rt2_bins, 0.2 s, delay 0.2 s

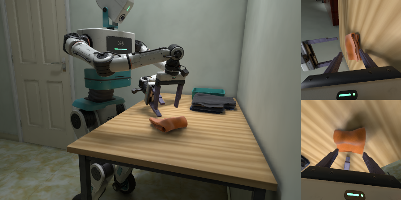R 506 -59 883, -21 12 -97, -50 -87 0, 100. L 445 -14 846, 79 -46 -41, -35 20 -91, 70. Base. Camera 997 -857 1120, -58 79 -22, 80 59 2

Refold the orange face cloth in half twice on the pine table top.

0 123 131 120 128 128 128 61 128 127 126 128 128 128 115 128 128 128
